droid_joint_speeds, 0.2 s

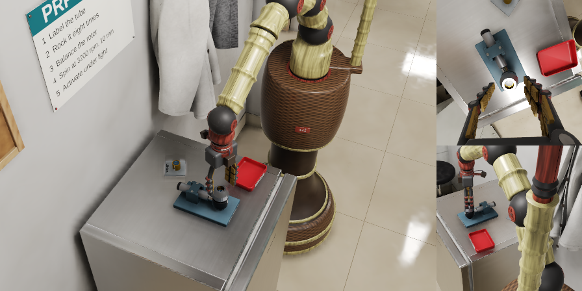R joints 24 37 19 69 0 55 -72, 680 -284 135, -1 1 -100, -75 67 1, 72. Torso joints 271. Base. Camera 1718 -182 1336, -71 -8 -70, -12 99 2

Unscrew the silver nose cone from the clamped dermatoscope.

[-0.01, 0.07, 0.05, 0.00, 0.00, -0.13, 0.00, 0.46, 0.000, 0.000, 0.000, 0.00]
